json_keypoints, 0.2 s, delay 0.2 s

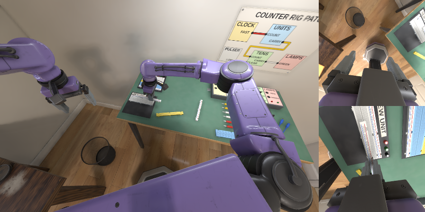R 549 -90 886, -1 0 -100, 85 -53 0, 12. L 460 220 1046, 0 0 -100, 10 -100 0, 94. Camera 120 -19 1418, 55 -15 -82, -27 -96 0
{"right": {"points": [549.6, -89.3, 1006.2, 535.4, -81.2, 886.3, 562.1, -98.1, 886.1]}, "left": {"points": [459.9, 219.8, 1165.9, 465.4, 163.2, 1045.8, 454.5, 276.7, 1046.0]}}

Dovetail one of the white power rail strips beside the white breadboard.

{"right": {"points": [547.3, -29.5, 985.4, 538.9, -25.2, 865.4, 556.3, -35.2, 865.5]}, "left": {"points": [459.9, 219.8, 1166.1, 465.4, 163.1, 1046.1, 454.5, 276.6, 1046.1]}}
